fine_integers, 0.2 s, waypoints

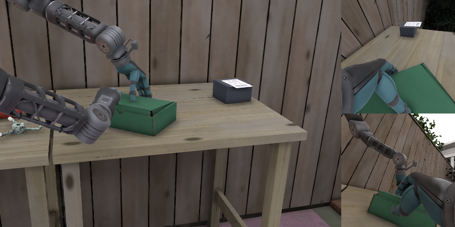R 331 -178 88, 50 63 -59, 61 22 76, 36, tips 15 22 124, 21 72 125, 4 74 125, -12 75 122. L 506 -145 73, -11 -40 -91, -91 -33 25, 96, tips 15 11 123, 21 -106 124, 4 -106 125, -12 -107 122. Base. Camera -288 -1058 458, 67 65 -34, 70 -71 3
33097,-17836,8810,13104,23394,13419,3584,1507,2187,12444,2124,7172,12531,353,7371,12532,-1246,7535,12241,50616,-14508,7290,22684,-15171,1874,9600,1515,1118,12269,2102,-10580,12414,409,-10613,12518,-1228,-10711,12158,0,0,0

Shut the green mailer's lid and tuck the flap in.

31663,-21364,12310,13579,23803,12921,3538,1519,2183,12446,2121,7209,12529,404,7177,12513,-1249,7328,12192,50334,-14506,6290,23110,-15748,2579,9600,1253,648,12343,2097,-10609,12440,415,-10554,12572,-1224,-10641,12167,45,-22,2
